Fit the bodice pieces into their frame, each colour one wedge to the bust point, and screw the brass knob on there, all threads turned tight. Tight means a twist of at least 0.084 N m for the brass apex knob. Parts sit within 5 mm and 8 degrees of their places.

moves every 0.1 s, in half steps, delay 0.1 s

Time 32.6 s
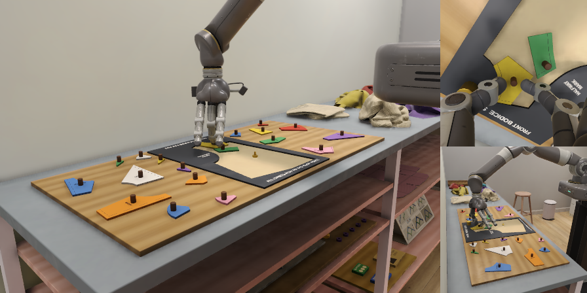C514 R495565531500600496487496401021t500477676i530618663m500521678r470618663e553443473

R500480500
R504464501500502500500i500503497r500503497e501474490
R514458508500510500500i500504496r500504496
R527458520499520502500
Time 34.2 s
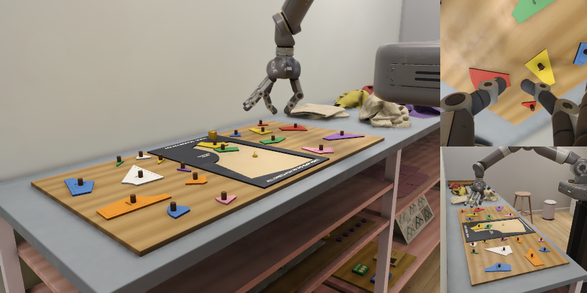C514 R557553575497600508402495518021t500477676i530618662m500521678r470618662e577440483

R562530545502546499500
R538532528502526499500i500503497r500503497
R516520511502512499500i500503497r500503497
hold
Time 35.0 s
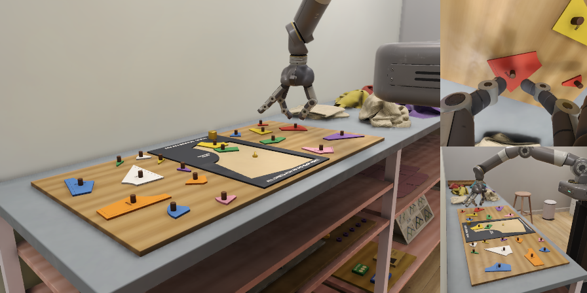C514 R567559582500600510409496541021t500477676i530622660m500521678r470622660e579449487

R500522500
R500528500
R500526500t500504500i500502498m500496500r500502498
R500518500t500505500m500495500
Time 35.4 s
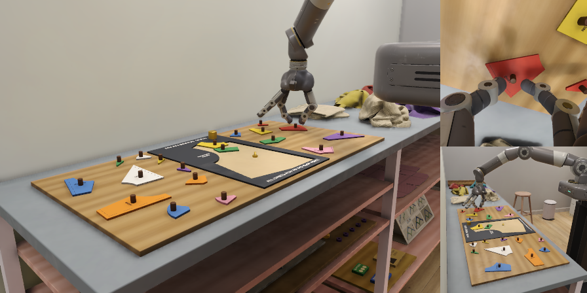C514 R567564582500600509409496541021t500477676i530623658m500521678r470623658e579452487

R500510500m500495500
Rt500505500i500502498m500495500r500502498
Rt500505500m500495500
R500500500t500505500m500495500
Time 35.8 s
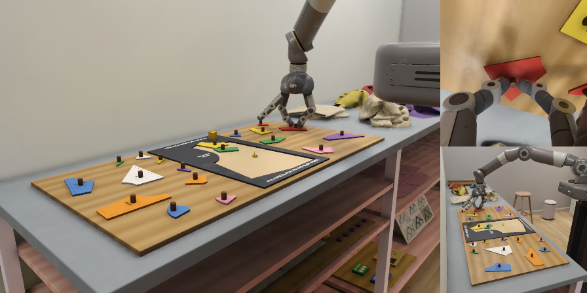C514 R567566582500600510409496541010t500482676i530622659m500516678r470622659e579454488

Rt500501500m500498500
Rt500503498i500501499m500493497r500501499
Rt500507496i500498502m500488494r500498502
R500500500t500509496i500494505m500485493r500494505
R500494500i500491507r500491507
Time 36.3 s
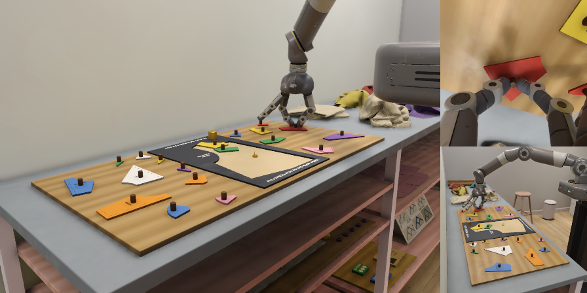C514 R567566582500600510409496541007t500483676i530621660m500513678r470621660e579454488

R500486500t500509496i500491507r500491507
R500472500i500494505r500494505
R501462498t500509497i500497502r500497502
R496456484500504500500
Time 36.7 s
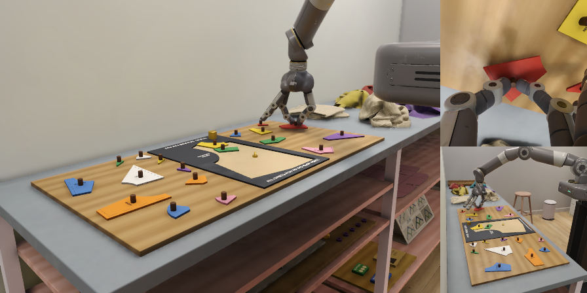C514 R567562583500600510409496541006t500484675i530609669m500513678r470609669e579450487

R491456466500510500500i500497502r500497502e479438477
R484460441500516500500
R478468417498524499500
R473472400498528499500
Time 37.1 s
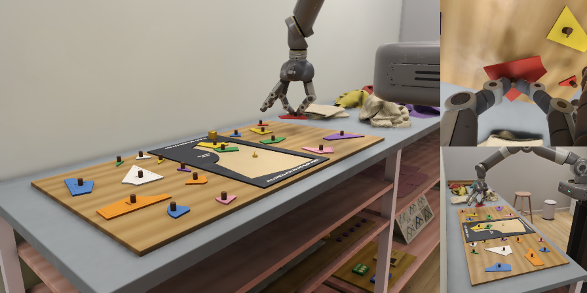C514 R565554575500599510412495548006t500484675i530607671m500513678r470607671e576437482

R471476392498530499500
R470482389498530499500
R470486389498530499500
R472490390498532499500
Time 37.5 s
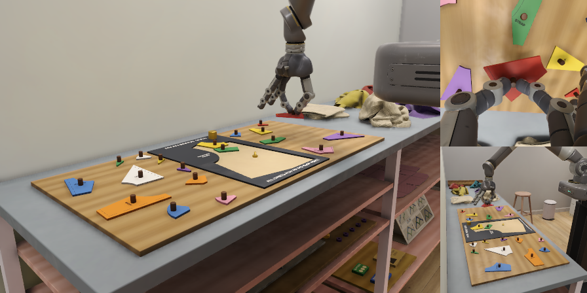C514 R559548552502599510425495566006t500484676i530606671m500513678r470606671e568418468

R472494390499532498500
R470500389499530498500
R470504389498530499500
R472506390498530499500e461474434
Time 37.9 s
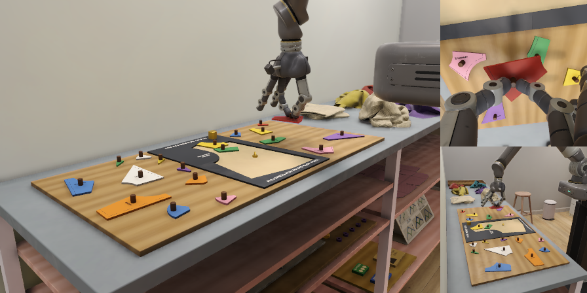C514 R552547527505599510443495582006t500484676i530606671m500513678r470606671e560407453

R470510389498530499500
R468514389498530499500
R472518390498530499500
R474522397498530499500
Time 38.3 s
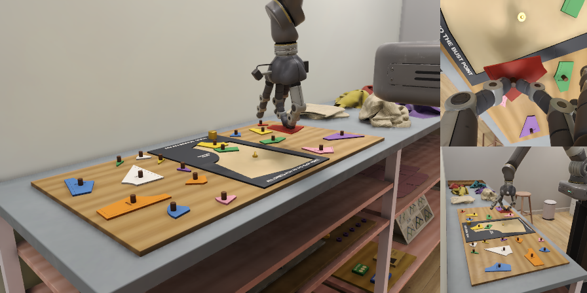C514 R546549502506599508464495593006t500484676i530606671m500513678r470606671e552401438

R474524403498526499500
R481530428498520499500
R489534457498512499500
R495534482
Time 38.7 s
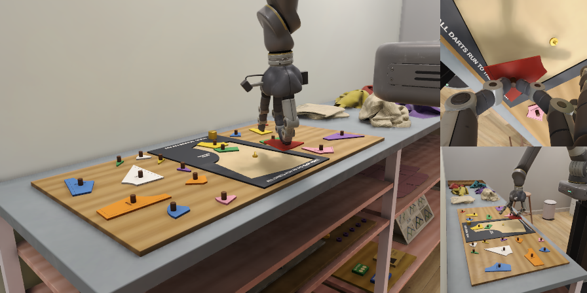C514 R540555481508599506484495599006t500484676i530606671m500513678r470606671e546401428

R497532495
R501528498
R500522500
R500512500
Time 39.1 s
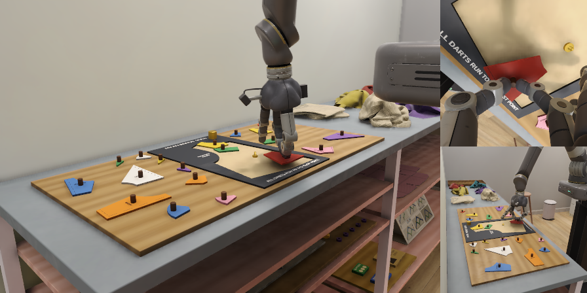C514 R540562479508599505486496599006t500484676i530606671m500513678r470606671e542405431

R500504500500502500500
hold
hold
R500500500500502500500
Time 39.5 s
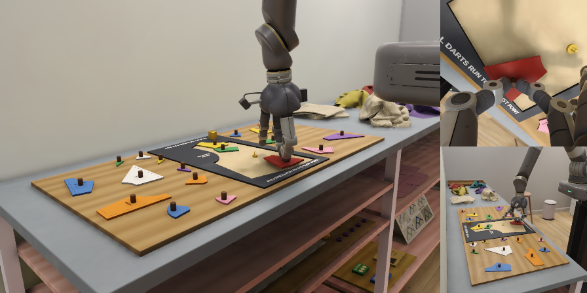C514 R540564479509600505487496599006t500484676i530606671m500513678r470606671e542406432

R500502500500504500500
R500506500
R500510500
R501508498
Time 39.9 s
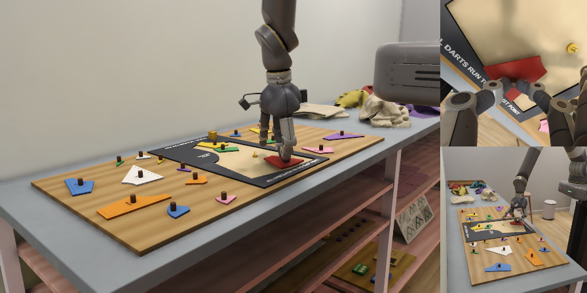C514 R540565479509599505488496599006t500484676i530606671m500513678r470606671e541407433

R503504497t500507497m500490496
R502502499t500502499m500497499
R500502500t500499500m500501500
R500500500t500498500m500502500
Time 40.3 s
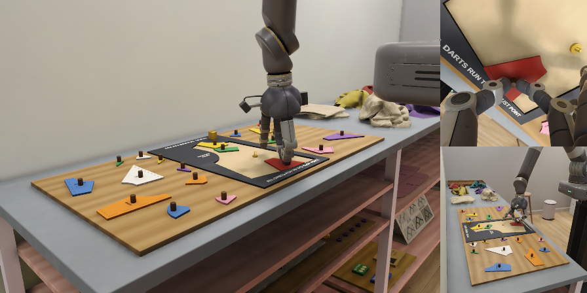C514 R540566478509599505488496599006t500484676i530606671m500513678r470606671e541408433

R500498500t500497500m500503500
R500496500t500495500m500504500
R500494500t500494500i500509494m500506500r500509494
Rt500496500i500513490r500513490
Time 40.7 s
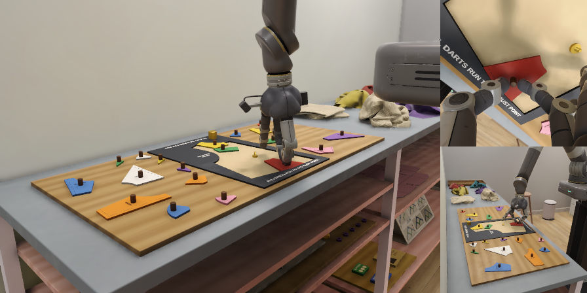C514 R540566479509600505488496599013t500481676i530606671m500517678r470606671e541408433

Ri500513490m500503500r500513490
Rt500499500i500509493r500509493
Ri500509493r500509493
R500498500i500509492r500509492
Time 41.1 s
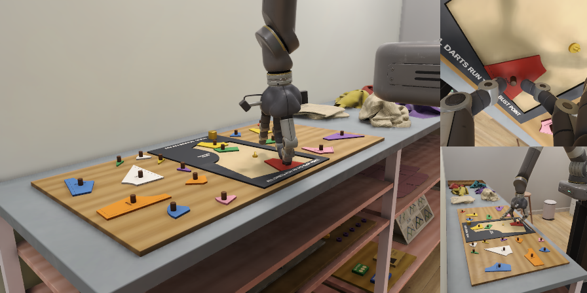C514 R540565478509600505488496599021t500477676i530617663m500521678r470617663e541407433

R500482500i500505495r500505495
R499464502i500503497r500503497
R491456510500504500500
R477460522500510500500
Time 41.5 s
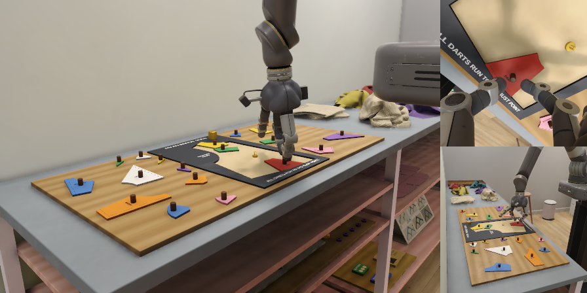C514 R540561479508600505488496599021t500477676i530624658m500521678r470624658e543405430

R454468545499518502500
R438476563499524504500
R426484574501528504500
R423492578500532506500
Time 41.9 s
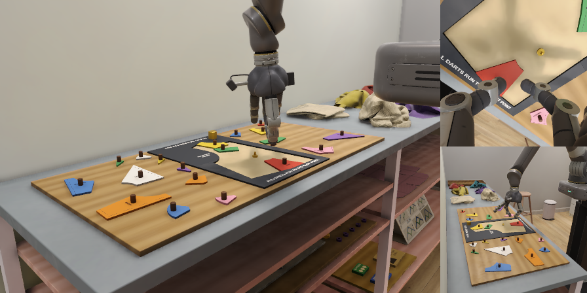C514 R530554488507600504501496600021t500477676i530624657m500521678r470624657e541405428

R421500579502532507500e460556522
R423506580503532505500
R423512573503530505500
R431520567502528507500
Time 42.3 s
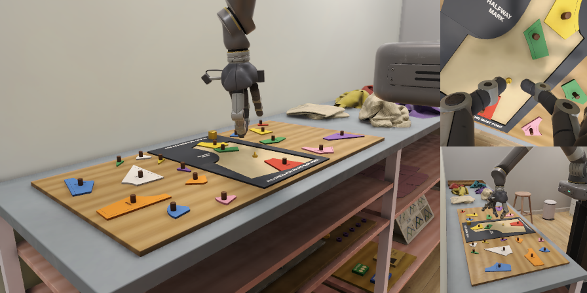C514 R513553505505600503526496596021t500477676i530624657m500521678r470624657e532418433

R452526551503520505500
R472530531503512503500
R486518513
R497506503
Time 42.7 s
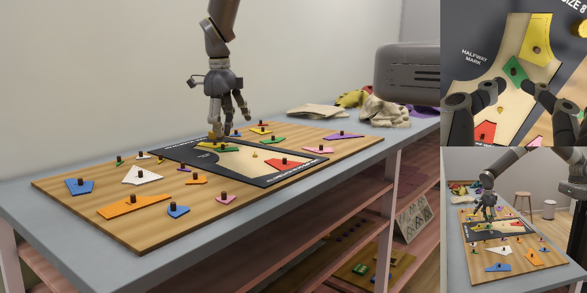C514 R501559517503600503542496591021t500477676i530624657m500521678r470624657e527431439

R504500501501500502500
R502500499
R501502498
R500512500
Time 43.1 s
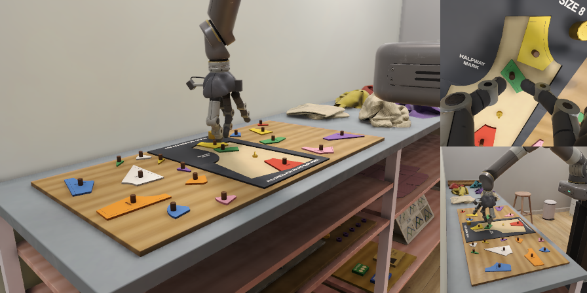C514 R501559517502600504542496591021t500477676i530624657m500521678r470624657e527431440

R502522501
R502526501
R502524501t500504500m500496500
R500518500t500505500m500495500
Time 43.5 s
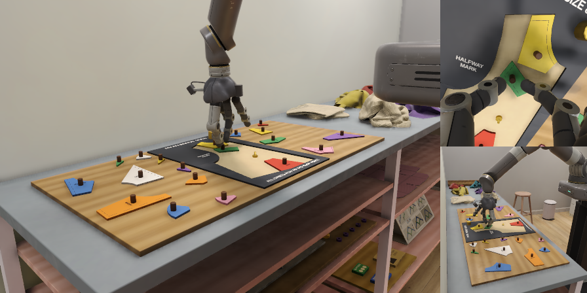C514 R501563517502600504542496591021t500477676i530624657m500521678r470624657e526434441

R500512500m500495500
Rt500505500m500495500
Rt500505500m500495500
Rt500505500m500495500
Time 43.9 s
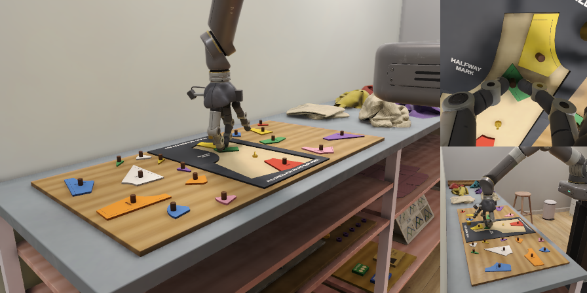C514 R501566517502600504542496591012t500481676i530624657m500516678r470624657e526435442

Rt500501500m500499500
Rt500503498i500498502m500493497r500498502
Rt500507497i500493506m500488495r500493506
Rt500509496m500485493
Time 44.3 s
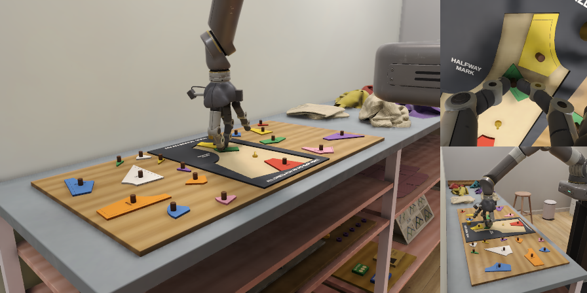C514 R501566517502600504542496591007t500483676i530624658m500514678r470624658e526435442

R500494500i500492506r500492506
R500486500t500510496i500492506m500486494r500492506
R500474500i500492506r500492506
R500464500i500492505r500492505
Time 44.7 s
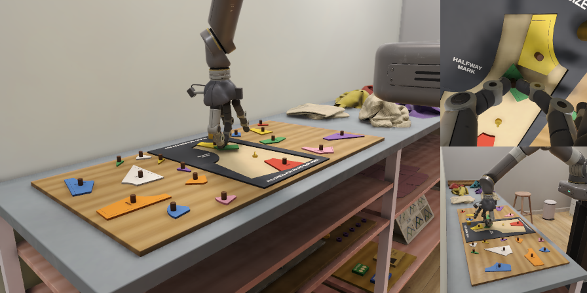C514 R501564517502600504542496591006t500484675i530614665m500513678r470614665e526434441

R495456503500508500500i500492505r500492505
R486456506500520500500i500492505r500492505
R473466513500536500500i500492505r500492505
R462476516500552500500i500492505r500492505
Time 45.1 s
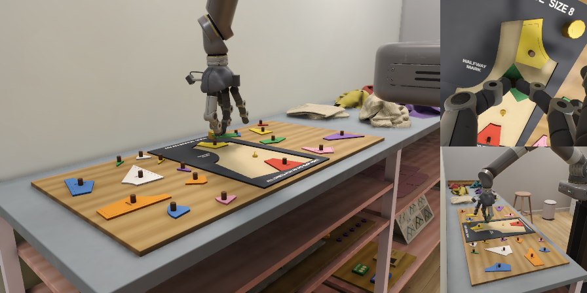C514 R499555518502600504552496585006t500484675i530605671m500513678r470605671e527430439

R457488521500562500500
R454498522500564500500
R455508520500562500500
R457516519500556500500
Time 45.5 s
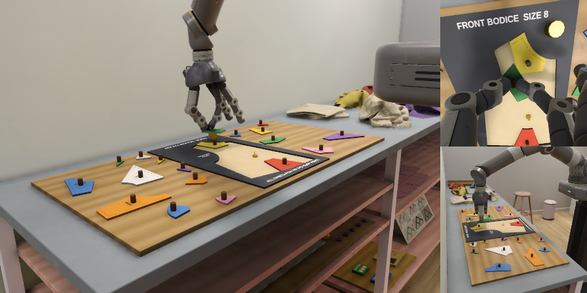C514 R489553523504600502585495552006t500484675i530598675m500513678r470598675e522439438

R471524514500542500500
R483528510502526501500
R493530504
R498532501
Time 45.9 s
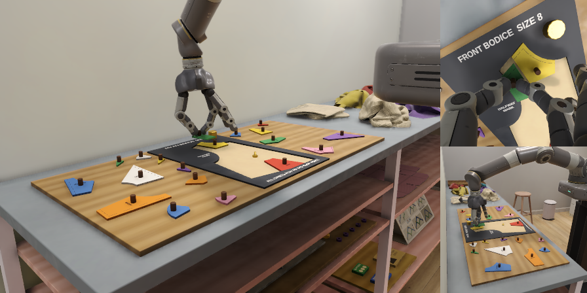C514 R483558525505600501596495527006t500484675i530598676m500513678r470598676e520451442

R502528501499500502500
R502522501
R502512501
hold
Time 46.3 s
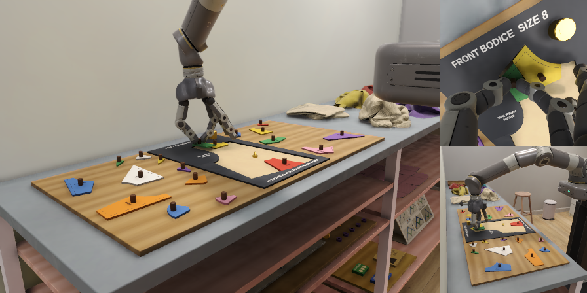C514 R484564525504600501596496526006t500484675i530598676m500513678r470598676e520455443

hold
hold
hold
R498500499500496500500
R498500499500492500500
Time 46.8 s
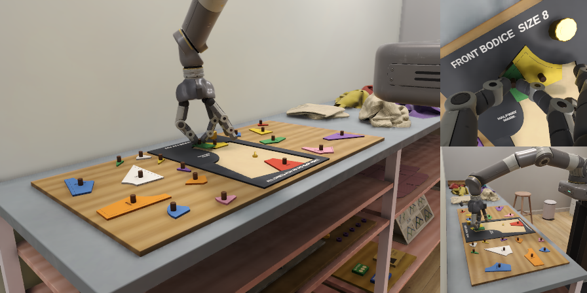C514 R483564525504600501596496527006t500484675i530598676m500513678r470598676e520455443

R498502499
R500504500
R500506500
R500506500
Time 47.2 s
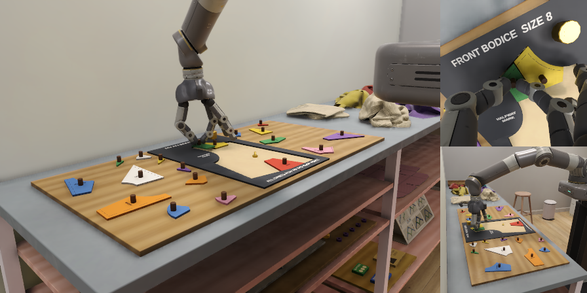C514 R483565525504600501595496530006t500484675i530598676m500513678r470598676e520455443

R498506499
R498504501500502500500t500507497i500500499m500489496r500500499
Rt500502499i500500499m500496499r500500499
R500502500t500499500i500501500m500501500r500501500
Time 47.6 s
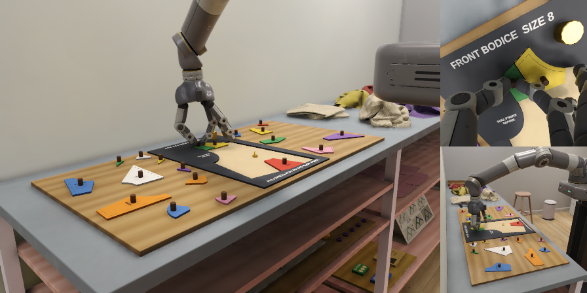C514 R483566526504600501596496529006t500484675i530597676m500513678r470597676e520456443

Rt500498500i500501500m500502500r500501500
R500500500t500497500m500503500
R500496500t500496500m500504500
R500494500t500494500i500512493m500506500r500512493
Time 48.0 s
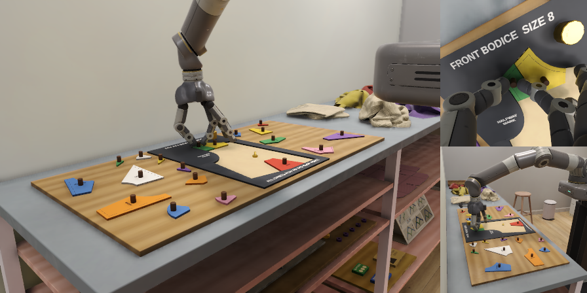C514 R483566526504600501596496529011t500481676i530598675m500516678r470598675e520457444

Rt500496500i500516490r500516490
R500498500t500497500i500516490r500516490
Ri500513490r500513490
Ri500512491r500512491
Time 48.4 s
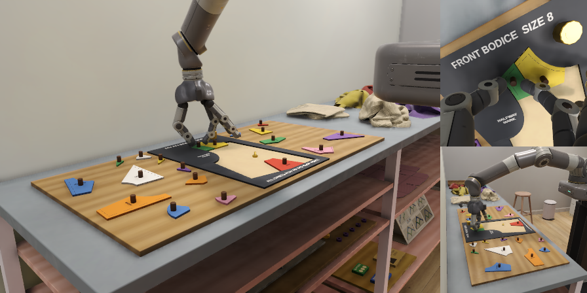C514 R483565525504600501596496529021t500477676i530614666m500521678r470614666e520456443

R500496500i500509492r500509492
R500482500e496496493
R501464502e499484489
R508458509
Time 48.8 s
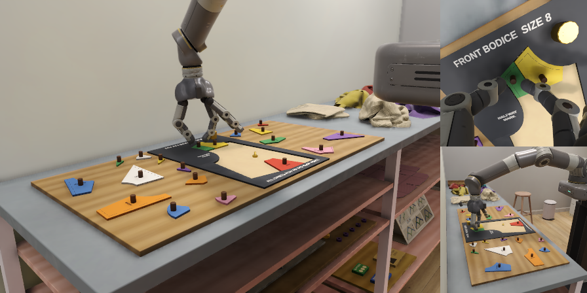C514 R483562526504600501596496529022t500477676i530623658m500521678r470623658e519456443

R519460522i500501499
R535468544502502501500r500501500
R549476562504502501500
R559486571506502502500
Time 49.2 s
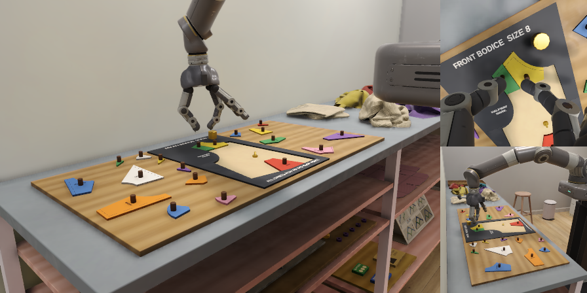C514 R488554532504600503596496528022t500477676i530624657m500521678r470625657e522451444

R562492574
R562498574506500502500
R561506576506502502500
R558512573506502502500
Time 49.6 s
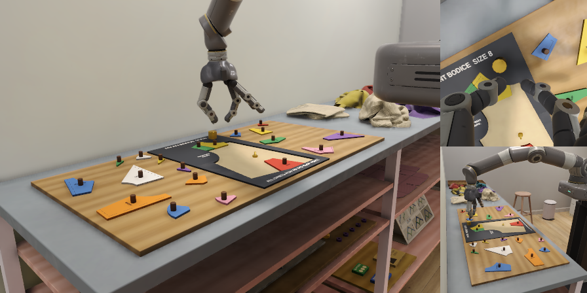C514 R502553549503600506596496527022t500477676i530625657m500521678r470625657e528452455

R554518566506502502500
R539524547
R523526528
R511518514
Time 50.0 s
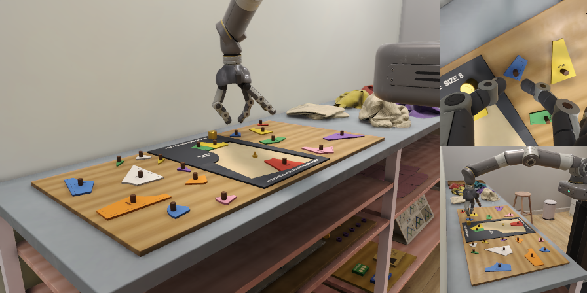C514 R512558562502600509596496526022t500477676i530625657m500521678r470625657e536458465

R501506502502500501500
hold
hold
R500510500
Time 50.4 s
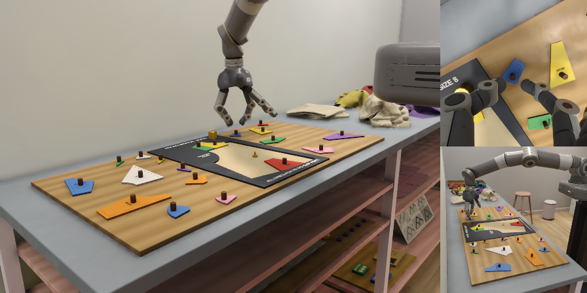C514 R513559562502600509596496526022t500477676i530625657m500521678r470625657e537459466

R500522500
R500528500
R500526500t500504500m500495500
R500518500t500505500m500494500
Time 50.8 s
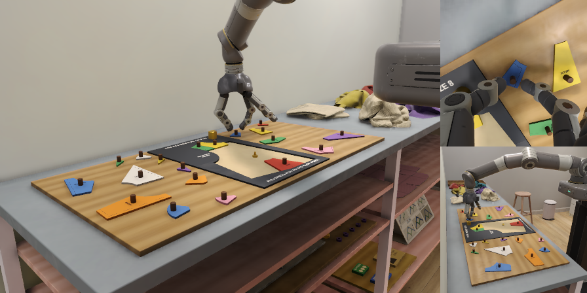C514 R513564563502600509596496526022t500477676i530625657m500521678r470625657e537462466

R500510500
Rt500505500m500494500
Rt500505500m500494500
R502500501m500494500
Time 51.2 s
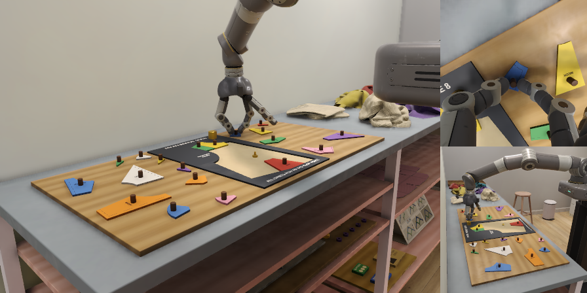C514 R513566563502600509596496526009t500482676i530625657m500514679r470625657e537463467

Rt500501499m500497498
Rt500504498i500497503m500492496r500497502
Rt500508496i500494505m500487493r500493506
Rt500509496i500493506m500486494r500493506
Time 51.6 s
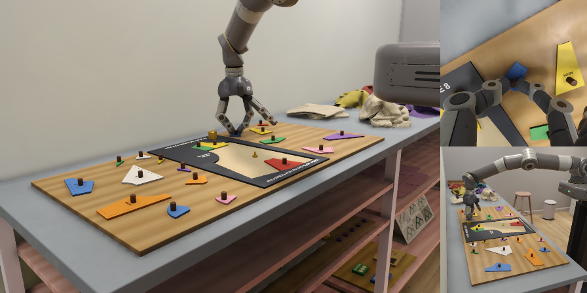C514 R513566563502600509596496526007t500483676i530624658m500513678r470623658e537463467

R500494500t500509496i500492506m500486494r500492506
R500486500t500509497i500492506r500492506
R500472500i500492506r500492506
R501462498i500492505r500492505
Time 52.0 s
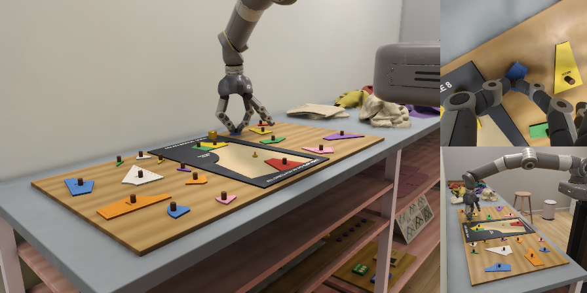C514 R513564563502600509596496526006t500483675i530614665m500512678r470614666e537462467

R499454489500492500500i500492505r500492505
R498454477500482500500i500492505r500492505e483452472
R496462455500464500500i500492505r500492505
R496474434500450500500i500492505r500492504
